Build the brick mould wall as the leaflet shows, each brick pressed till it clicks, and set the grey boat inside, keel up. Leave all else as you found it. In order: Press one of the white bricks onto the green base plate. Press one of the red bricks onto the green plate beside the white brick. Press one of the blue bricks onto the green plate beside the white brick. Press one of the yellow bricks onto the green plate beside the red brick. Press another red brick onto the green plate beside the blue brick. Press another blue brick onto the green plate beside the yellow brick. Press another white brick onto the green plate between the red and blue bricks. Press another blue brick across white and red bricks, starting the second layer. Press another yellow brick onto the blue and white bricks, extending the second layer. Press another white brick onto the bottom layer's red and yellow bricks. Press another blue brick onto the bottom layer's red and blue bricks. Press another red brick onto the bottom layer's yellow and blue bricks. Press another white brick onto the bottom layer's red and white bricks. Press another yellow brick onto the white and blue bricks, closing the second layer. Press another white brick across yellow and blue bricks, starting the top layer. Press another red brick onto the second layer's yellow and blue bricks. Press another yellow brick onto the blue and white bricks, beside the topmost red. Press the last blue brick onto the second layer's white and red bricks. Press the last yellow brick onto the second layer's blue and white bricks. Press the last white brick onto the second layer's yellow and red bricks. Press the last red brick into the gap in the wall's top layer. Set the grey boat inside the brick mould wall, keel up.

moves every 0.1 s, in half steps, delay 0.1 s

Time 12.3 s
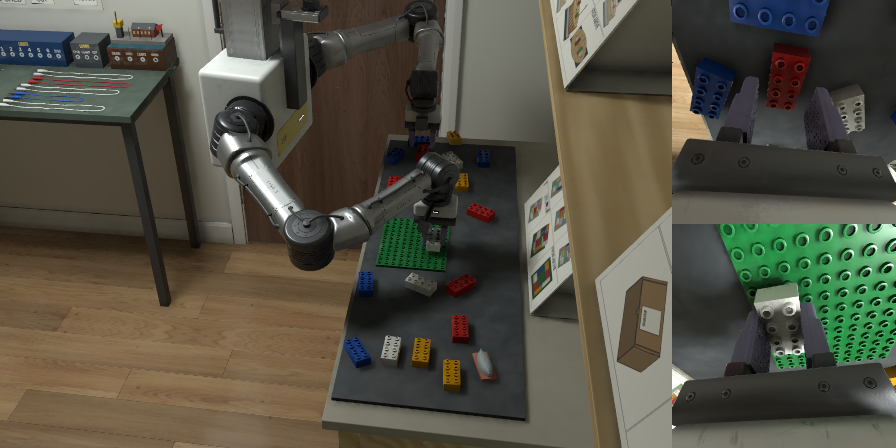C536 R547773612500600500402500518030e476741572 L550771721500600500598500480045e555713802

hold
R500508500 L502514501
R502514501500498500500 L503528499
R500516500 L502530501
R500514500 L500526500500500500476
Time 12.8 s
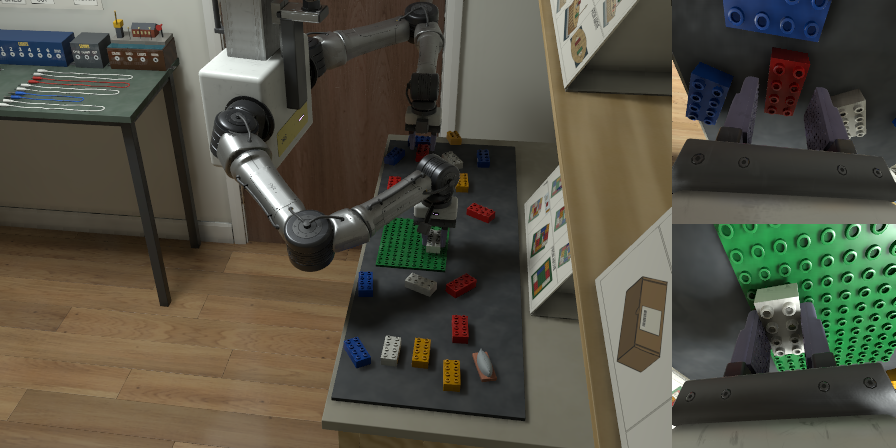C536 R547774612500600500402500518030e476742572 L550774721500600500598500480045e555714801

R500516500 L500520500
R500520500 L500512500
R500528500
R500532500 L499502502
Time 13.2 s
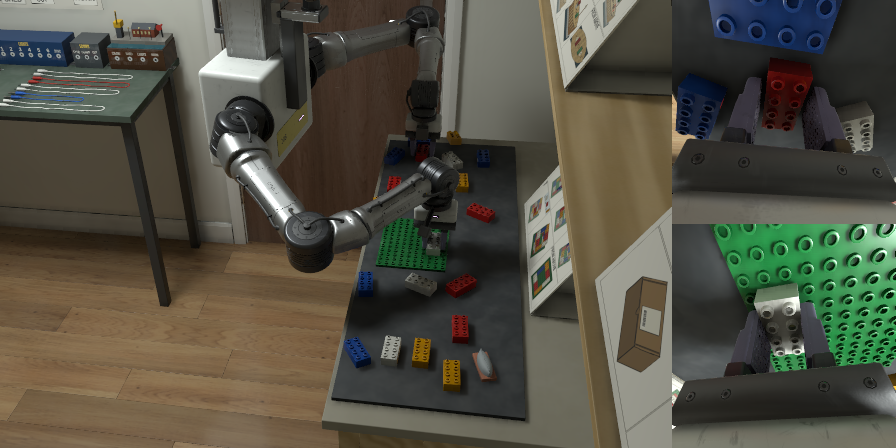C536 R547776612500600500402500518030e476742572 L550778721500600500598500480036e555717801

R500528500
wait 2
R500516500
R500506500500500500510
R500502500500500500508
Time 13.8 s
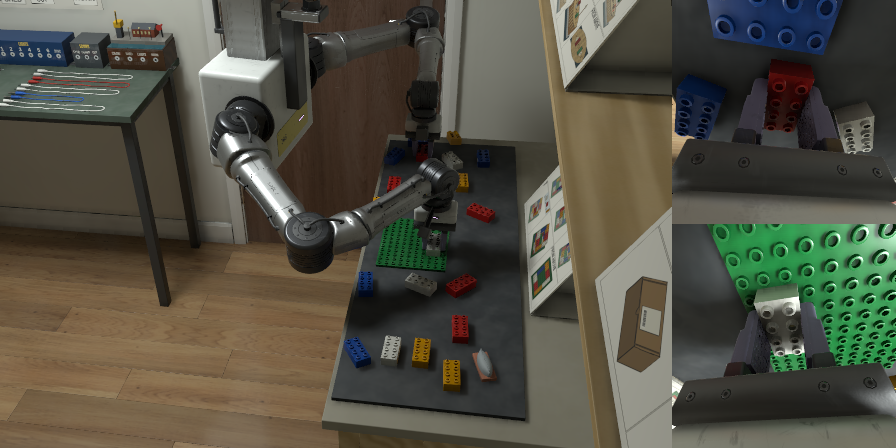C536 R547776612500600500402500518030e476743572 L550778721500600500598500480030e555717801

hold
hold
hold
hold
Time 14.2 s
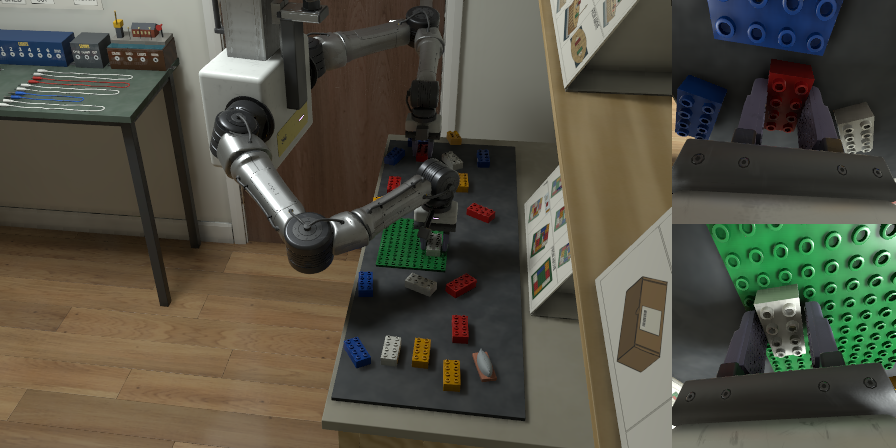C536 R547777612500600500402500518038e476743572 L550778721500600500598500480030e555717801

L500500500
R500492500 L500490500
R500482500 L500478500
R500472500 L501466498e498476503
R497468498500504500539 L500460493e500472493
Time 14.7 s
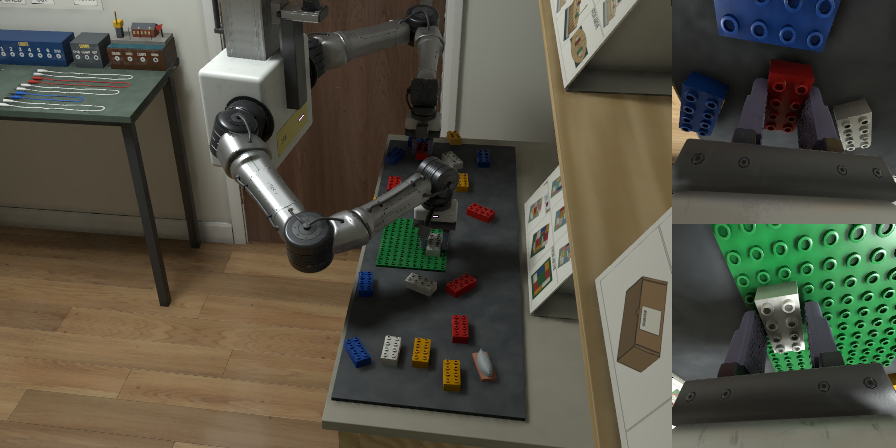C536 R547775612500600500402500518038e476742572 L550776721500600500598500480030e555716801

R484474488500516500500 L499462476
R467482474500530500500 L499470452
R444490458500550500500 L500482417
R428498445502568501500 L501494390500498500500
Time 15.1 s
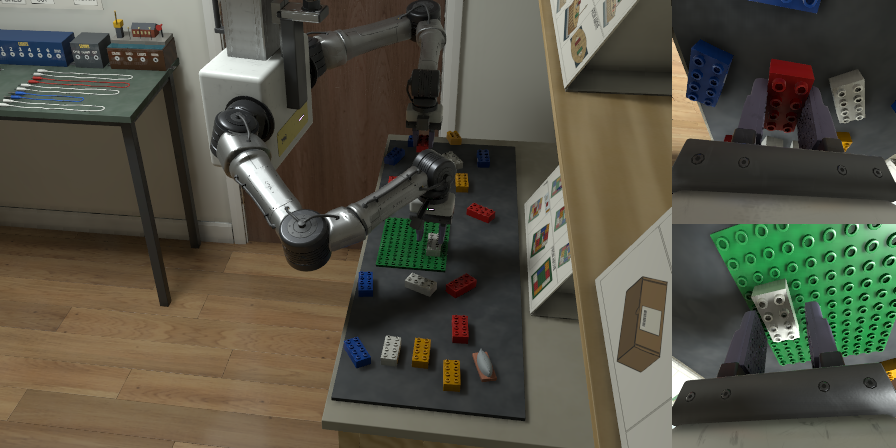C536 R543769609501600500404501529040e473740570 L550768716500600500598500480030e557711796

R421502438502578501500 L499500374e529490374
R416500435500580500500 L498502371
R416500435499580502500 L501502371
R416500435499580502500 L501502371
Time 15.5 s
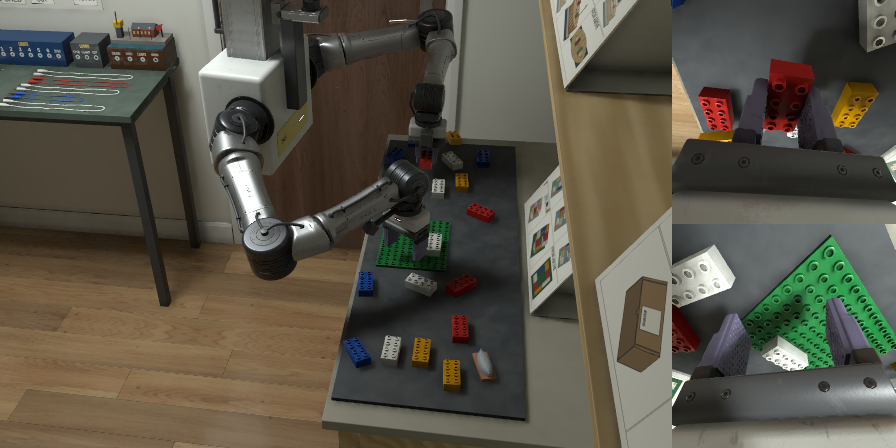C536 R526769597501600500434500575076e453739562 L550767690500600501598500480030e563709770

R420500440500578500500 L501500371
R424502445500572500500 L501500371498498499500
R442506457502554501500 L500500372
R464508470502536501500 L500502372
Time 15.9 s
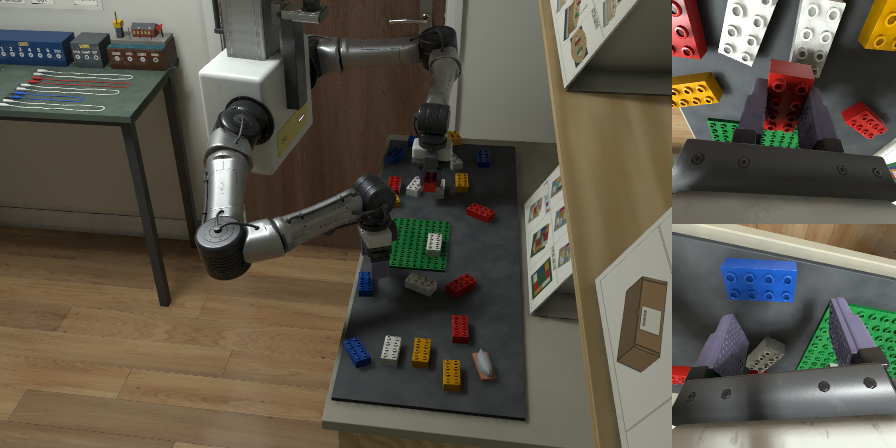C536 R509769584500600499486501599077e432734559 L550767662499600501598501481030e561711742

R482508487500518500500 L502502376
R493506496 L503502386
R500504500 L502506414
R502502501500500500500 L503512443
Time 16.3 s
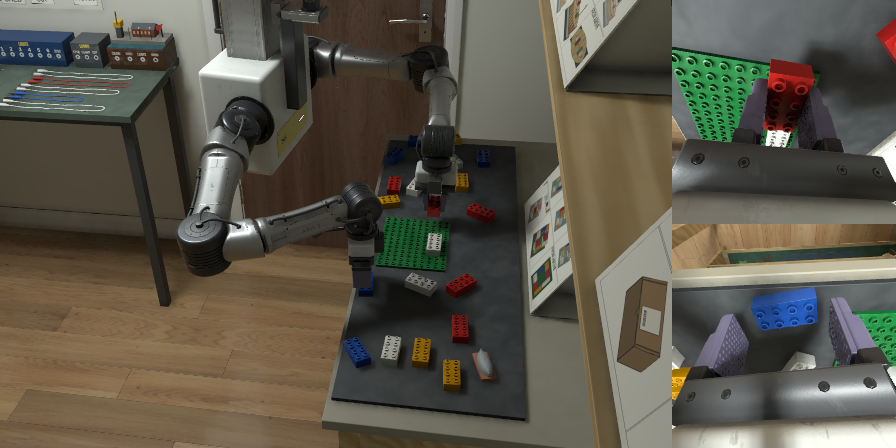C536 R503771580500600500503500600077e425732559 L549768635499600501598501481030e552714717

L503512473
L503508492
hold
L502502501500498500500
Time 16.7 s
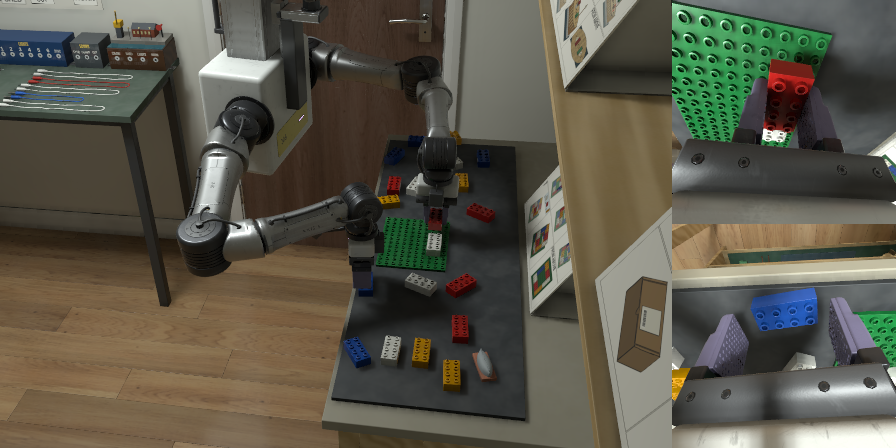C536 R504771580500600500503500600077e425732559 L549770627500600500598500481030e547716709

hold
hold
R502514501 L502512501
R502528501 L502522501
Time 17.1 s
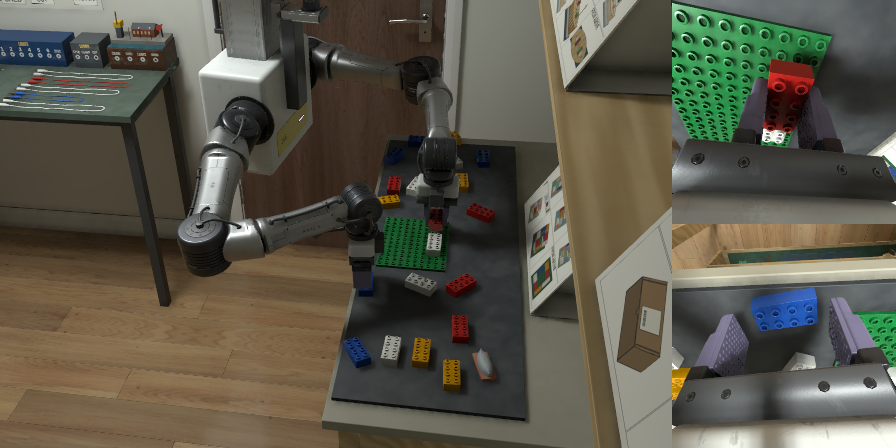C536 R504771580500600500503500600077e425732559 L549770628500600500598500482030e547716709

R500532500 L501526498
R500526500500500500476 L499522497
R500520500 L499516497
R500512500 L500512500
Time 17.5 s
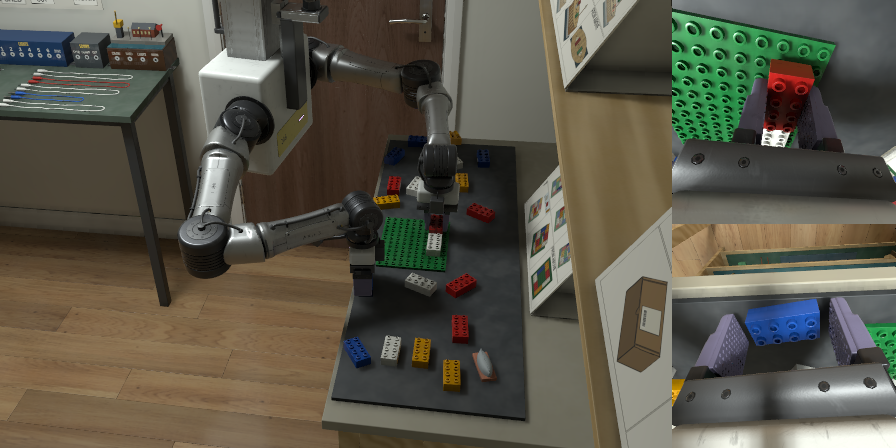C536 R504777580500600500503500600077e425733559 L550775627500600500598500482030e547719708

L500514500
L500522500
L500528500
R498502499 L500532500
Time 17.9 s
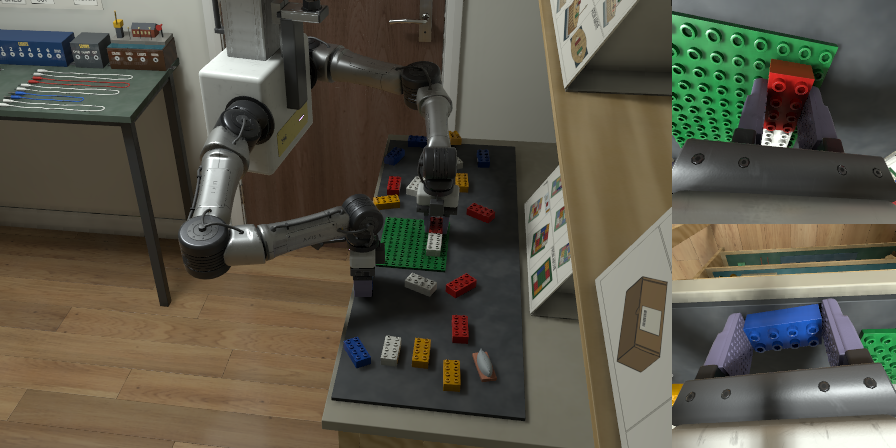C536 R504778580500600500503500600063e425733559 L550776627500600500598500482030e547720708

hold
hold
L500516500
L500506500500500500510
L500504500500500500508
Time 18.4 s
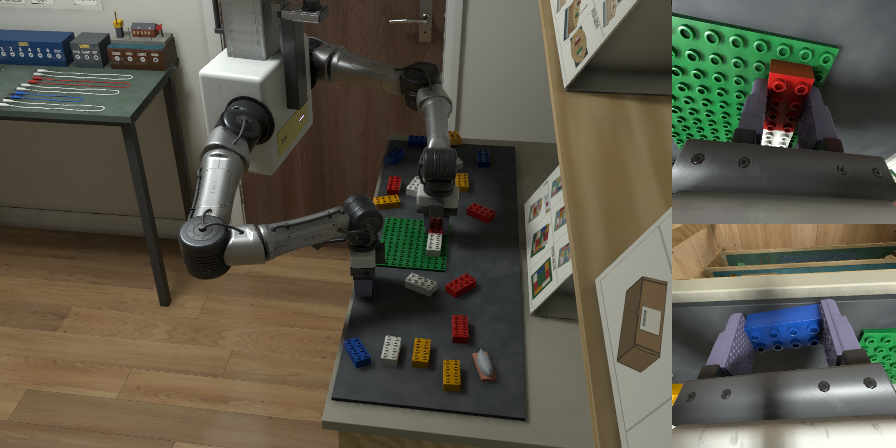C536 R504778580500600500503500600062e425734559 L550777627500600500598500482030e547720708

hold
hold
R498500499 L500498500
R498490499e498490499 L500490500
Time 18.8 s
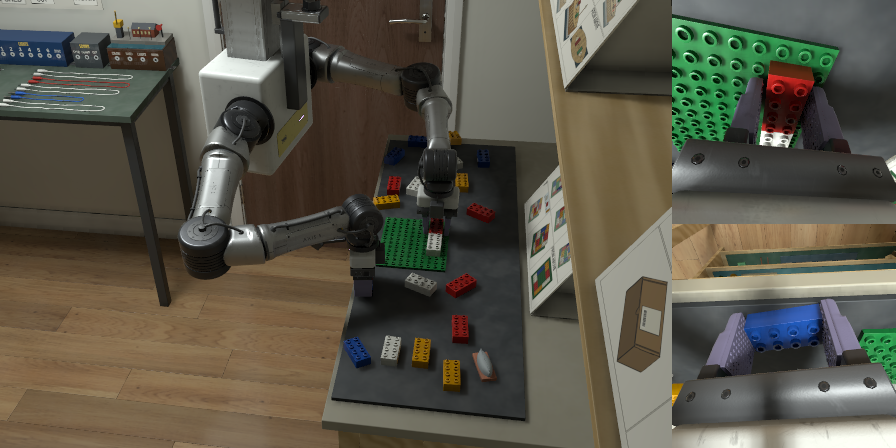C536 R504778580500600500503500600062e425734559 L550777627500600500598500482038e547721708

R500478500e501486498 L500482500
R502466501 L499472502
R503460502500496500500 L497466505500504500507
R514462509500484500500 L486472515500518500500
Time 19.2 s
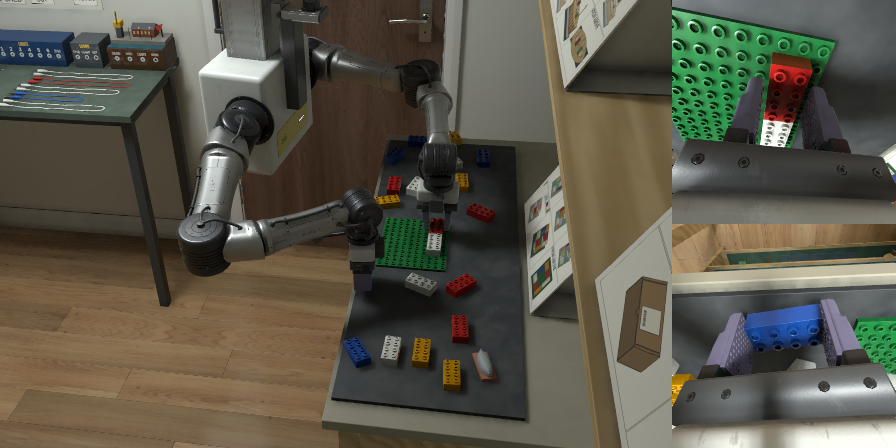C536 R504773580500600500503500600062e425732559 L549772628500600500598500482038e547719709

R528470515500470500500 L474482531500534500500
R546482524500450500500 L455492552500556500500
R561496534500432500500 L442498570500576500500e530480557
R568500538500424500500 L434500579500586500500e529484559
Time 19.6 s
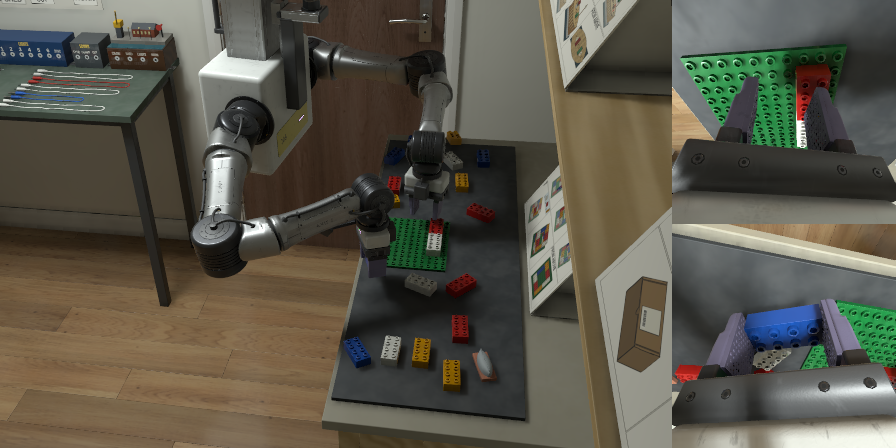C536 R510767583500600500480500598062e432733559 L544769634500600500591500458045e551715715

R573500539500422500500 L430500581502590501500
R573500539500420500500 L430502577502588501500
R571502538500420500500 L435504573502580501500
R569502536500422500500 L450506556502562501500
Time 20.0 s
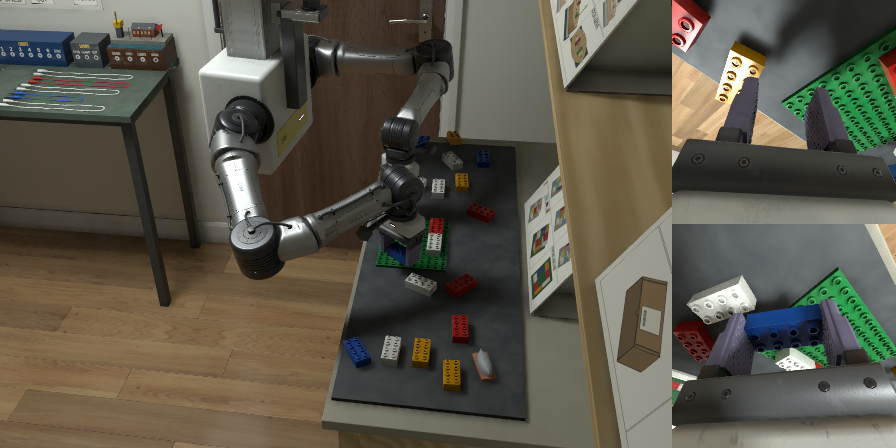C536 R527767592500600500424499565062e451737561 L527769653501600500540500408045e557713727

R564502533498428499500 L468508536502542501500
R548506525498446499500 L484508518502520501500
R532510517501464498500 L493506507
R516510508501482498500 L497504501500502500500
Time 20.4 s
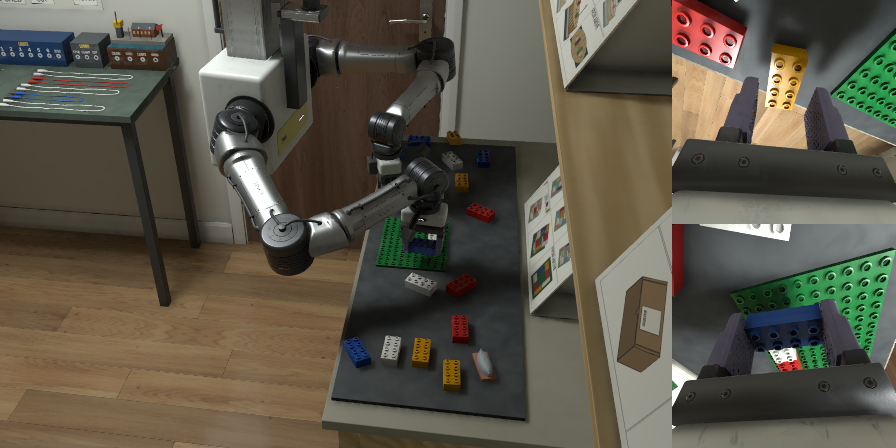C536 R539768598500600500403500523062e465739566 L522770660500600500514500401045e558713732

R504508500500494500500
R500504500
hold
hold
hold
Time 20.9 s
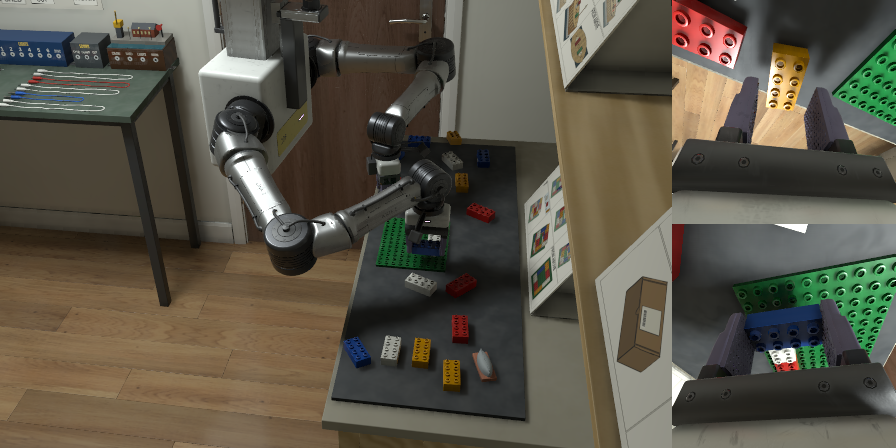C536 R541770599500600500402500518062e467740567 L521771660501600500514500401045e558713732

R499512502 L500514500
R497522501 L503528499
R497526501 L500532500
R499524502 L500526500499498502476
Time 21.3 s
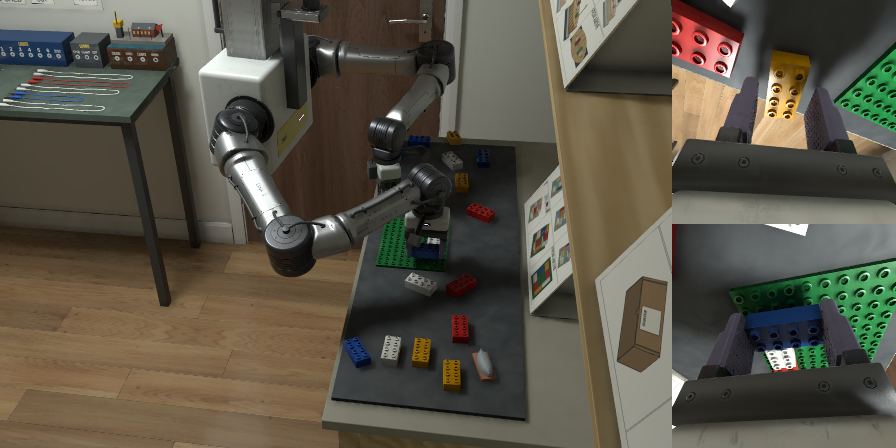C536 R540773599500600500402500518062e467741567 L522775660500600500514500401045e559715732

R501518503 L500520500
R502512501 L502512501500500500500
R500514500 L500506500
R500520500
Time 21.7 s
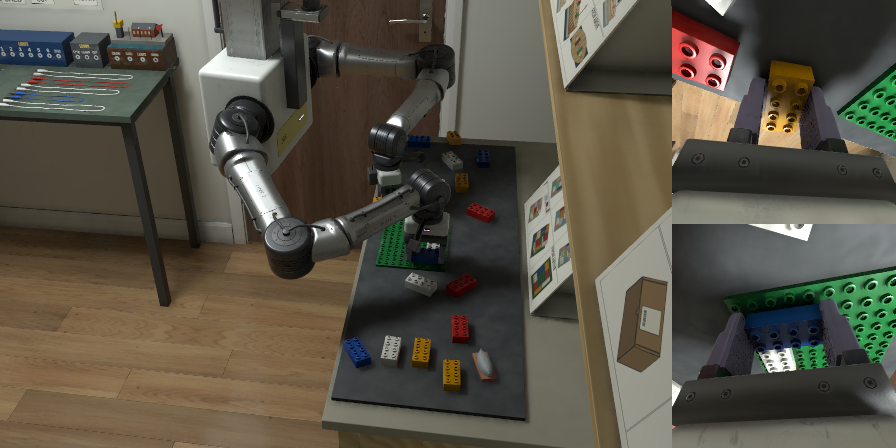C536 R540776599500600500402500518062e466742567 L522778660500600500514500401031e559718732

R500526500
R500532500
hold
hold
R500516500
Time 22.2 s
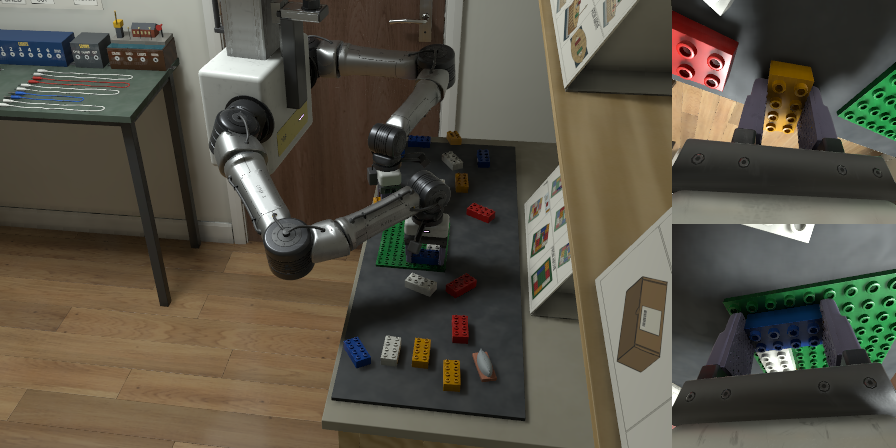C536 R540777599500600500402500518062e466743567 L522778660500600500514500401030e559718731

R500506500500500500510
R500502500500500500508
hold
hold
L499500502
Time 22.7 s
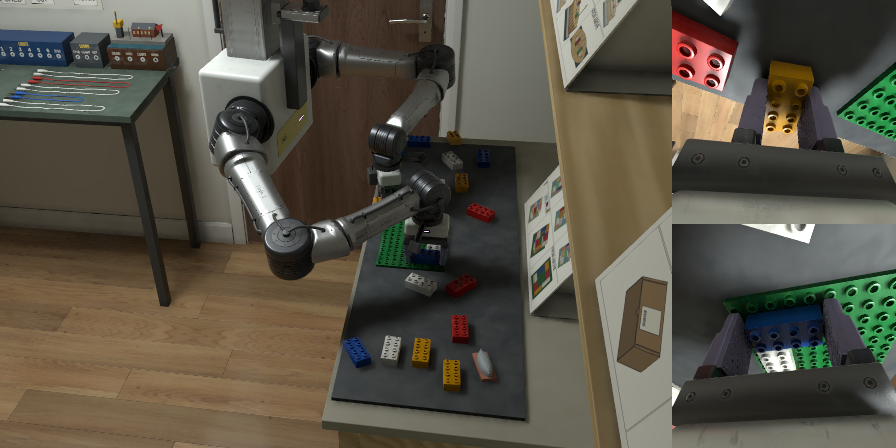C536 R540777599500600500402500518072e466743567 L522778660500600500514500401030e559718731

R500492500 L499490502
R500482500 L500478500
R500470500 L501466498
R502466497500504500475e502480497 L503460495
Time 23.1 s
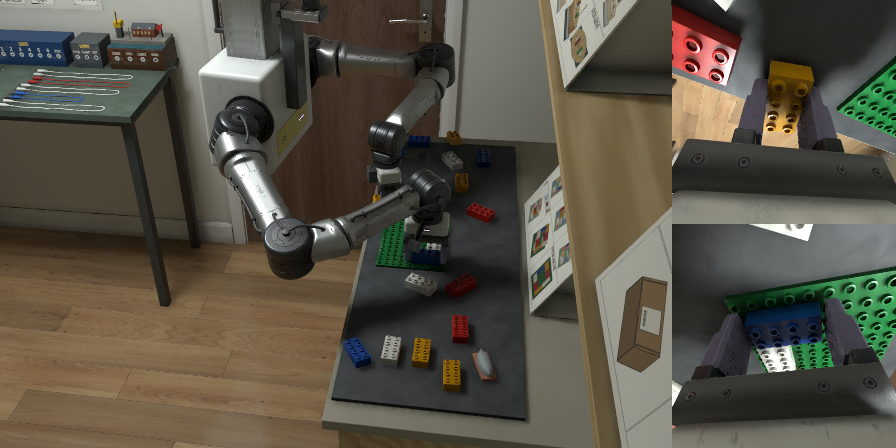C536 R540775599500600500402500518070e466742567 L521776660500600500514500401030e559717732

R511472486500514500500 L513462482500506500500
R522482469500528500500 L524470466500512500500
R539492449500546500500 L536482442500520500500
R550498432500562500500 L548494424500528500500
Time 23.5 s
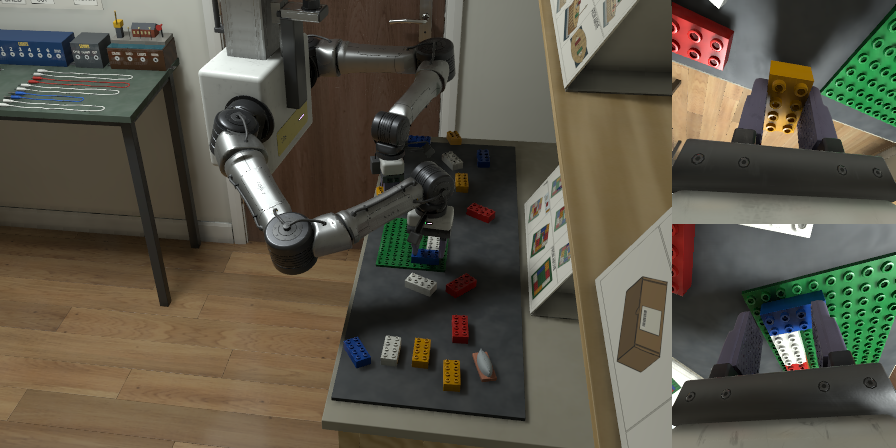C536 R543769596500600500404500529045e468739567 L524768656500600500510500400030e558713730

R554500425500568500500 L555502416500530500500
R552502429498566499500 L553504420500528500500
R541504446498550499500 L540508440499522497500
R527508465500534500500 L527512460499514497500
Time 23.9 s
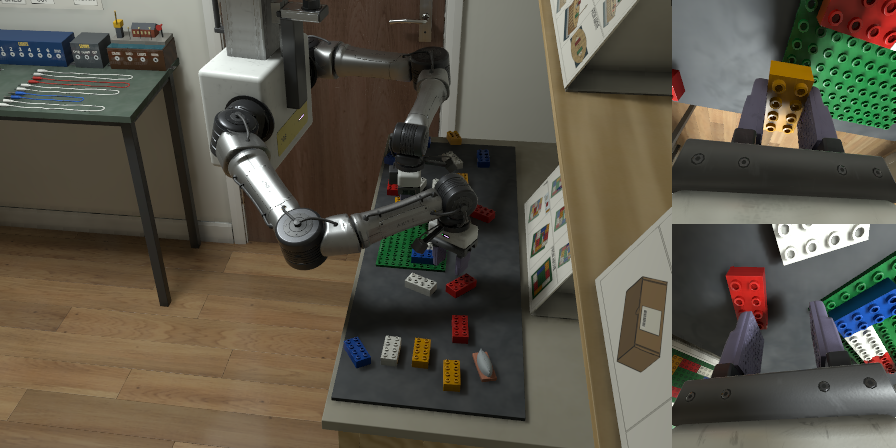C536 R554769581500600500428500569045e474738570 L535768639499600501489501401030e553715718

R513508482500518500500 L514512481498508499500
R504508493498506499500 L504508493
L500504500
R500502500
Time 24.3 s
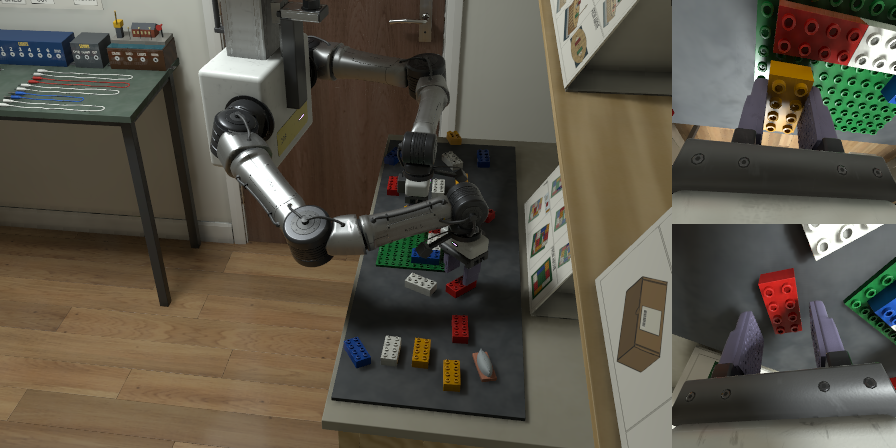C536 R557770576500600500440500580045e477738572 L539770634500600500482500402030e551717714

hold
hold
R502514501 L500512500
R502528501 L501522498
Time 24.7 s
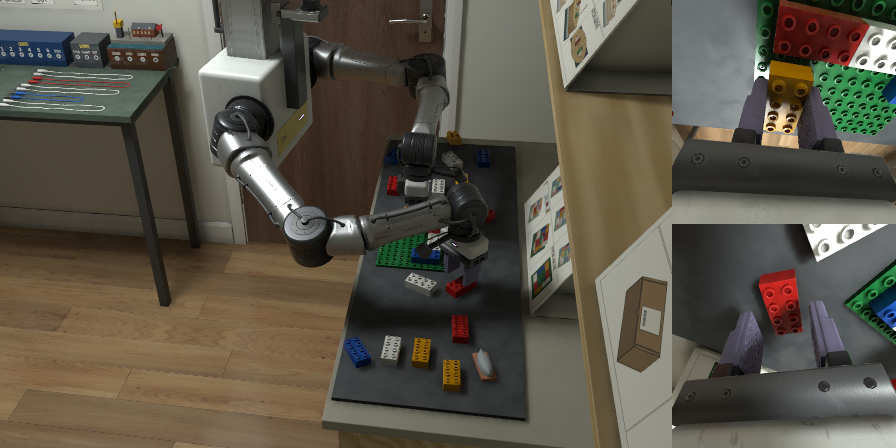C536 R558771576500600500440500580045e477738572 L538770634500600500482500402030e551717714

R502532501 L501526498
R500526500500500500476 L500522500
R500520500 L500518500
R500514500 L500512500
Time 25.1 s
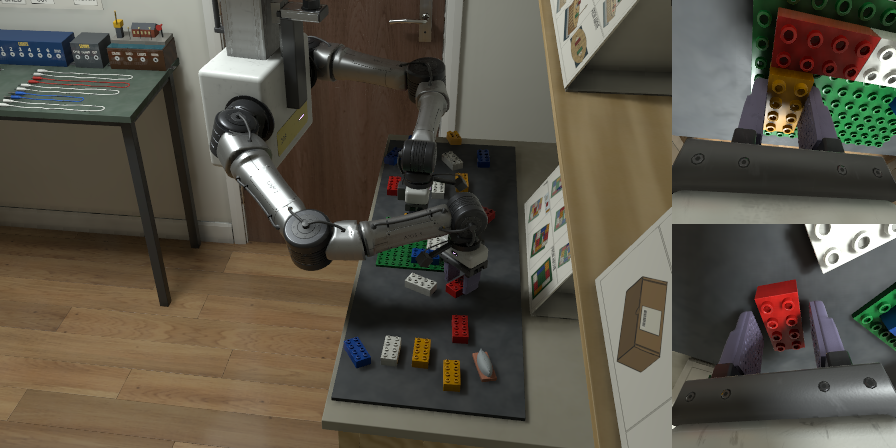C536 R558777576500600500440500580045e477741572 L539775634500600500482500402030e550720714

L501514498
L500520500
L500526500
L500532500
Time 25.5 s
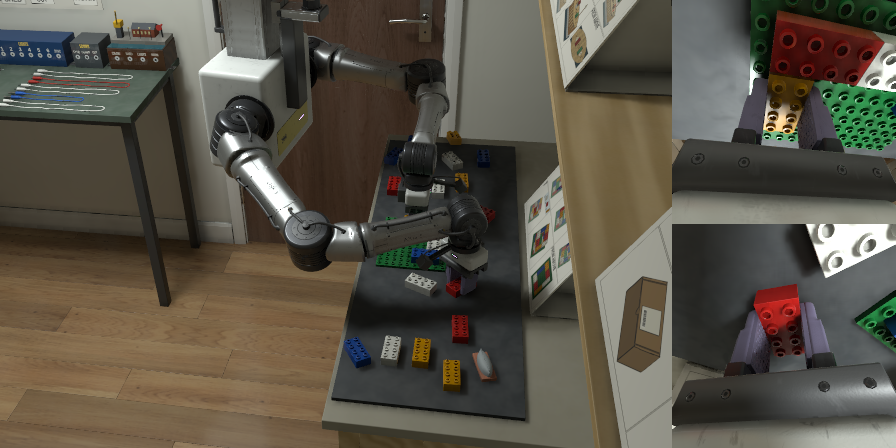C536 R558778576500600500440500580030e476742572 L539777633500600500482500402030e550720714

hold
L500528500
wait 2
L500516500
L500506500500500500510
L500504500500500500508
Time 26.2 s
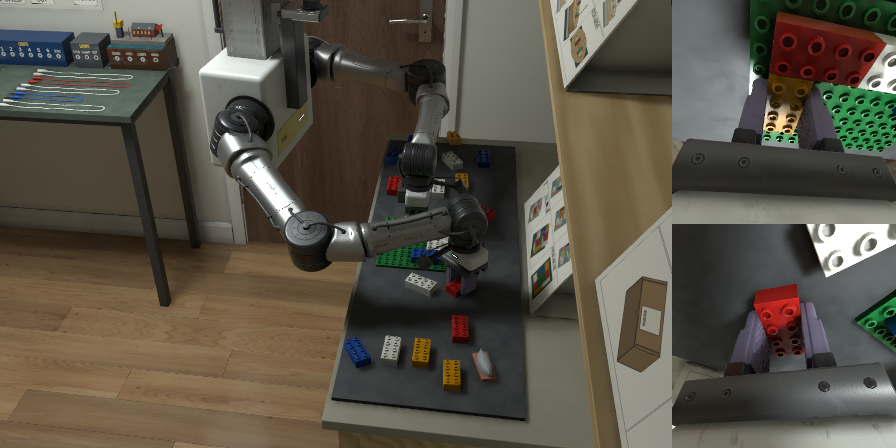C536 R558778576500600500440500580030e476742572 L539777633500600500482500402030e550721714

hold
hold
hold
hold
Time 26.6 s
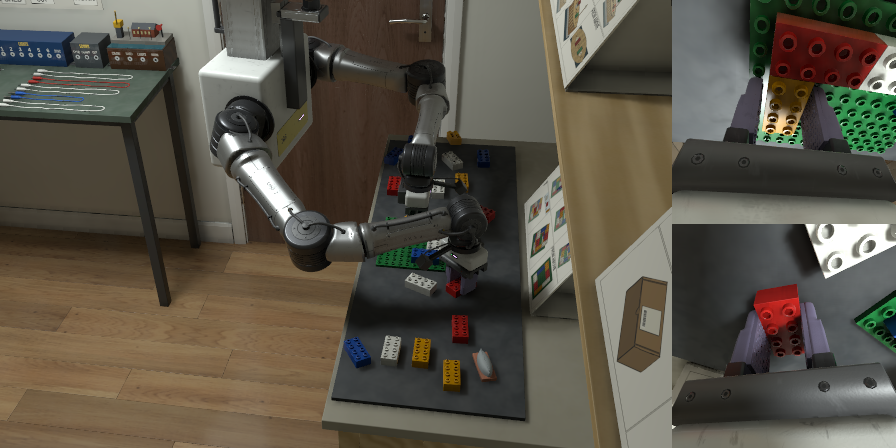C536 R558778576500600500440500580030e476742572 L539777633500600500482500402038e550721714

R500498500 L500498500
R500490500 L500490500
R500478500 L500482500
R500466500 L502472501
R498460503500502500500e499476494 L500466504500500500539
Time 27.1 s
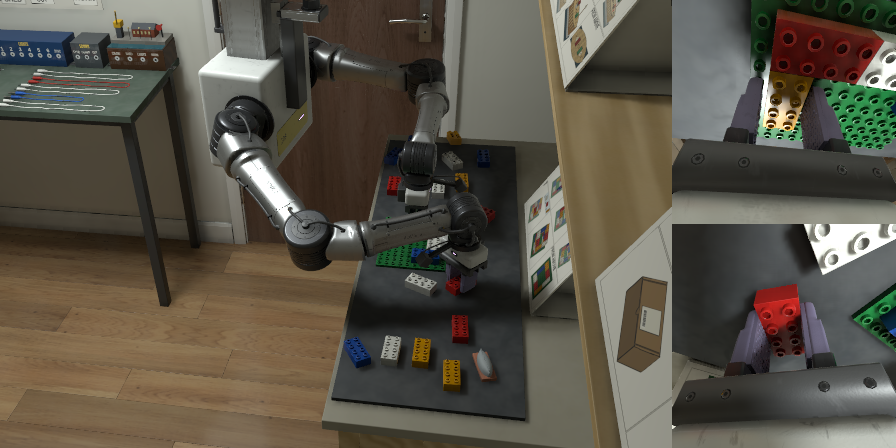C536 R558776576500600500440500580030e477741572 L539775634500600500482500402038e550720714

R484462514500510500500 L498472522500502500500
R468470525500522500500 L495482546500506500500
R446486544502538501500 L490492576500510500500
R430496558502550501500 L488498599500512500500
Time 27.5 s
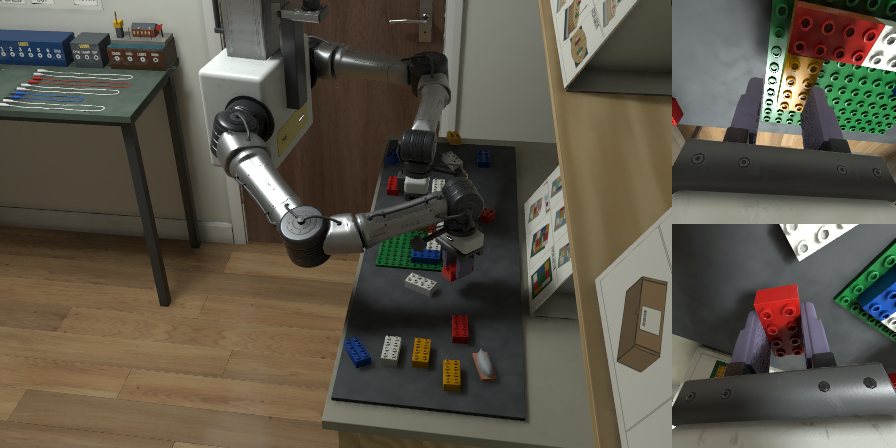C536 R554768579501600500447501585030e474737570 L538769638500600500480500402038e553716719

R421500566502556501500 L486502612502512501500
R418502566502558501500 L486502616502514501500e528486598
R419502565501558503500e452490479 L485502618502516501500
R426504562501554503500e455484481 L485500618502514501500
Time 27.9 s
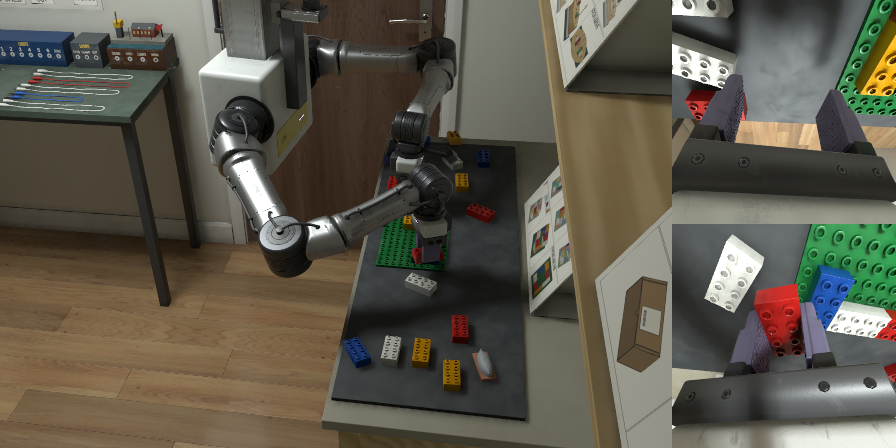C536 R538767592501600500484500599030e463741566 L536769661500600500471500404074e561714739

R442506546502542501500e467494489 L485500618502514501500
R462512530502528501500e480504494 L486502619502514501500
R482512517502514501500 L486502619502514501500
R494508506 L486500616502516501500
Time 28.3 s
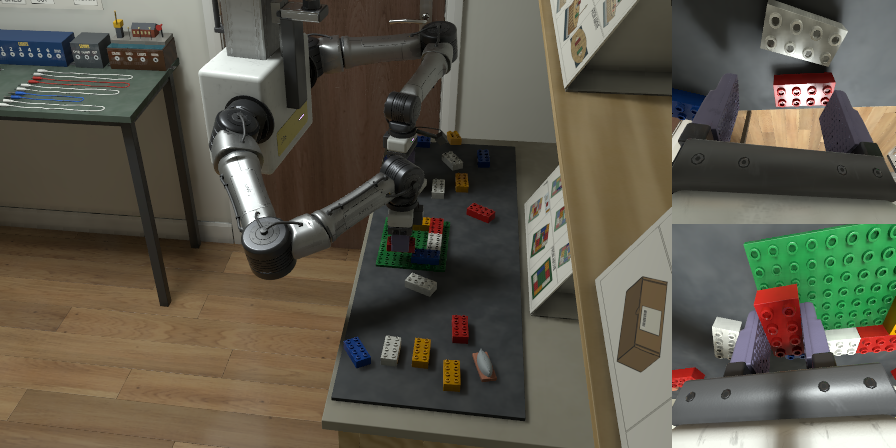C536 R526769603500600500516500599030e456739563 L533769687500600500460500408077e563712762

R500504500 L486500612502514501500
R500502500 L486502605500512500500
L489506581500510500500
L493508552502508501500
